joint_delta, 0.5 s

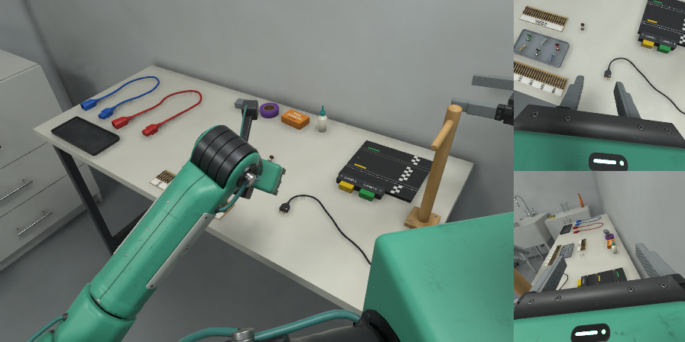R joints 15 30 2 126 -114 54 -14, 590 -221 1039, 74 66 -11, 66 -75 -5, 110. L joints 35 43 -31 132 -135 89 19, 546 189 948, 60 -28 -75, -55 -82 -13, 48. Torso joints 583. Camera -1 239 1433, 76 -6 -65, -15 -99 -8

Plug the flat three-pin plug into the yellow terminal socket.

R502500500501500501502500 L601411332365480610521500 T498
